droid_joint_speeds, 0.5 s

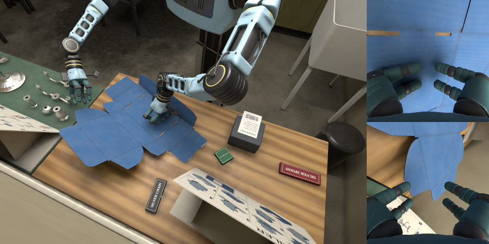R joints 31 46 -47 82 101 -39 -91, 569 -165 131, 44 70 -57, -17 68 71, 57, tips 19 -37 119, 19 37 119, -19 37 119, -19 -37 119. L joints 68 19 -124 102 29 -62 -66, 382 46 3, 40 -4 -92, 92 3 40, 19, tips 19 18 109, 19 -17 109, -19 -19 109, -19 18 109. Torso joints 788. Base. Camera 662 478 776, -40 -37 -84, -69 73 0

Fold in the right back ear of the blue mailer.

[0.33, 0.02, -0.22, -0.29, -0.15, -0.79, -0.94, 0.49, 0.000, 0.000, 0.000, 0.000, 0.000, 0.000, 0.000, 0.000, 0.000, 0.000, 0.000, 0.000, 0.00, 0.00, 0.00, 0.00, 0.00, 0.00, 0.00, 0.65, 0.000, 0.000, 0.000, 0.000, -0.002, -0.002, 0.000, 0.002, -0.002, 0.000, 0.000, 0.000, 0.001, 0.000, 0.000, 0.000]
